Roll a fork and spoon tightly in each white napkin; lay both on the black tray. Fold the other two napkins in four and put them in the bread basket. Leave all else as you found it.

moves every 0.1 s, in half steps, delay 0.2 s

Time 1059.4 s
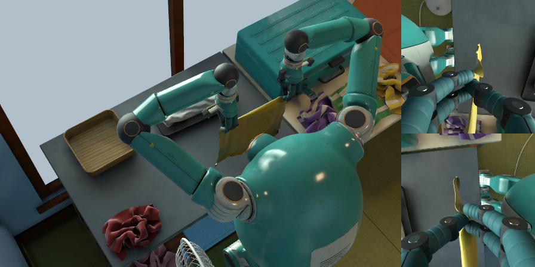C558 R582833499505599491551489415000t500491646i512503647m488503647e643796535 L530833466506599492448510585000t500504646i512498647m488498647e462794438

R509526485 L509520487496500500500
R509534483496500498500 L509526485494500498500
R507534487496500498500 L507528487
R505536490496500498500 L505530490496500498500
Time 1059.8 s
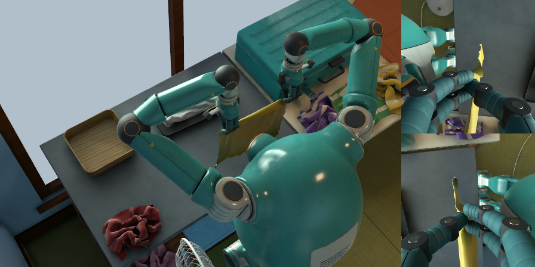C558 R583836498506599490551488415000t500491646i512503647m488503647e643797535 L530835464506599490449512585000t500504646i512498647m488498647e462795438

R502538494496500498500 L502530494494500498500
R500540498498500498500 L500534498
R500538500e502512502 L500534502
R498530504502500502500 L498528504504500502500
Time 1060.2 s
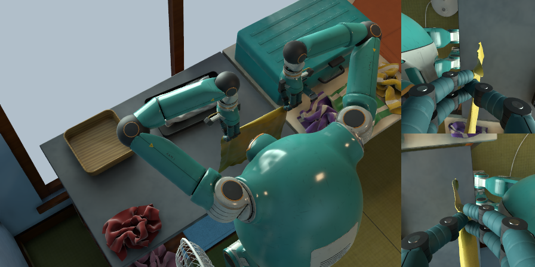C558 R584844495508599487551485415000t500491646i512503647m488503647e644801536 L532841462508599487449515585000t500504646i512498647m488498647e461799439

R493518510506500504500 L493518508506500504500
R488512519506500502500 L487512517506498504500
R484510527506500502500 L482510527506498502500
R479508535506500504500 L477508534506500502500
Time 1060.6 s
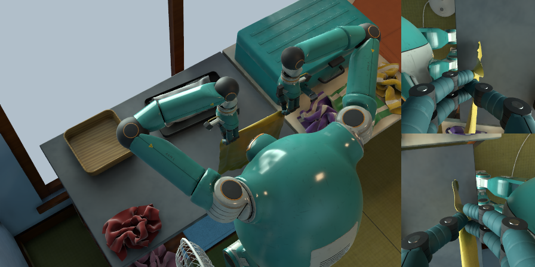C558 R583850496507599489551487415000t500491646i512503647m488503647e644803536 L531847463507599488449513585000t500504646i512498647m488498647e460802439

R475506538508500505500 L475506540506500504500
R475506542508502505500 L473506542506500504500
R472506546506500504500 L473506544506500504500
R472508546506500504500 L470506546508500505500
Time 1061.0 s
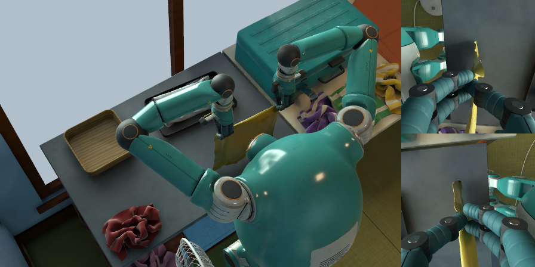C558 R579852503505600493552492415000t500491646i512503647m488503647e643805537 L527849470504600492448509585000t500504646i512498647m488498647e460803439

R473508544508500503500 L472508546508500505500
R475510542508500503500 L473510542506500504500
R475514538506500504500 L475514536506500504500
R477522534 L479520535
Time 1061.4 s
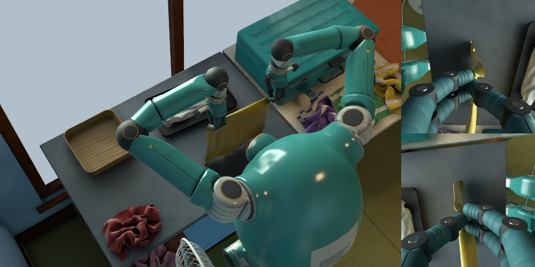C558 R573854513502600497552497414000t500491646i512502647m488503647e641808538 L521851480502600497448503586000t500504646i512498647m488498647e460805439

R479528533 L481526533
R482536531502500500500 L480536531
R482542529 L480544529
R482546529e492518501 L482546529
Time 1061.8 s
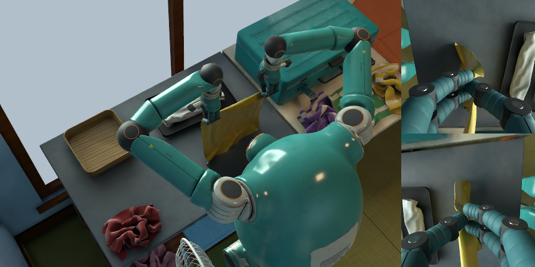C558 R568858521500600500552499414000t500491646i512502647m488503647e639811538 L516855488500600499448501586000t500504646i512498647m488498647e460808440

R484546529 L482546529
R482544529 L482544529
R482546527 L482548527
R482542527 L482544527
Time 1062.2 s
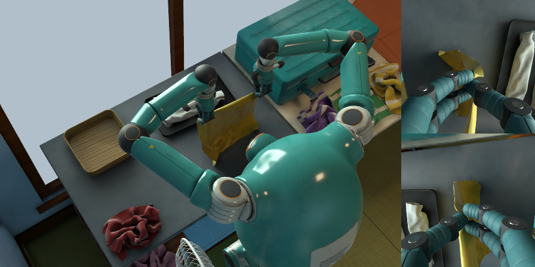C558 R564867527501600500552500414000t500491646i512502647m488503647e637815539 L512864494500600499448500586000t500504646i512498647m488498647e460813441

R484542527 L484544527
R486542527 L484542525
R484540525 L484542523
R484538523 L484540523
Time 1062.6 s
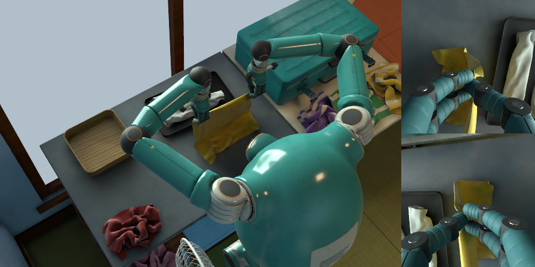C558 R560877533501600500552500414000t500491646i512502647m488503647e634821539 L508874500500600499448501586000t500504646i512498647m488498647e461819442

R486538521 L486540521
R488536519 L486538521
R488534519 L488536519
R491528515 L491530513
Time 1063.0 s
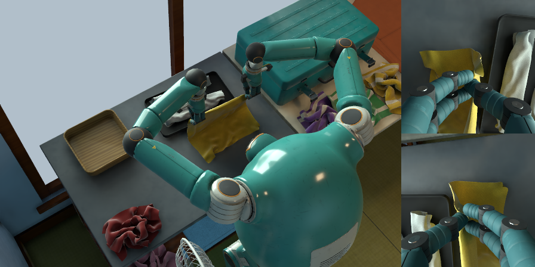C558 R557885538501600500552500414000t500491646i512502647m488503647e631825539 L505883505500600499448501586000t500504646i512498647m488498647e462823444

R493520510 L493520510
L496508506
hold
R500500500
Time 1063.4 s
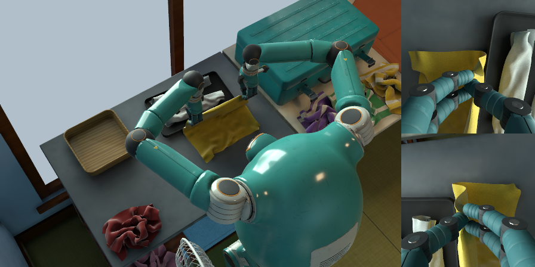C558 R555891541501600500552500414000t500491646i512502647m488503647e629828539 L503890508500600499448501586000t500504646i512498647m488498647e463827445

hold
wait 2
R504500496 L504504494
R506500494 L509508489
R511500491500500502500 L511510485
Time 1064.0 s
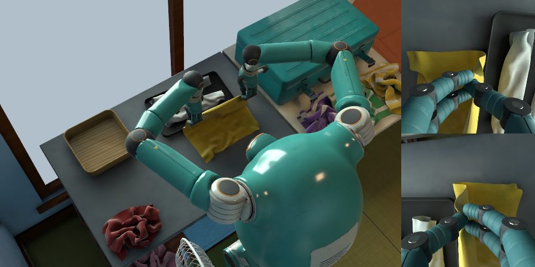C558 R555892541500600500552500414000t500491646i512502647m488503647e628829539 L503890508500600500448500586000t500504646i512498647m488498647e463827445

R511502489 L511510485502498500500
R513506485 L516512481
R516508481 L516514479
R518512479 L516516477
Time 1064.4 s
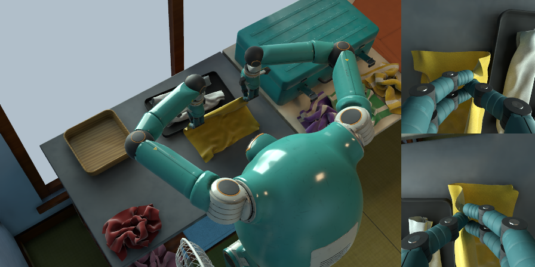C558 R557892540500600500552501415000t500491646i512502647m488503647e631829539 L505892505500600500448500585000t500504646i512498647m488498647e463828444

R518516479 L518516477
R518520479 L520518475498500500500
R518520479 L518518475
R518520479 L518520477e498506498
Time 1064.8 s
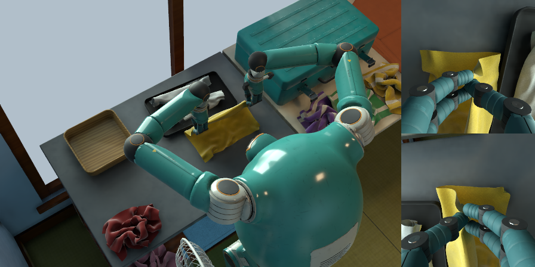C558 R560894535499600500552501414000t500491646i512502647m488503647e634830538 L509895501500600501448499585000t500504646i512498647m488498647e462830442

R516522479 L518522477
R516524481 L518522479
R515522483 L516522481
R513522485e510504499 L513524483
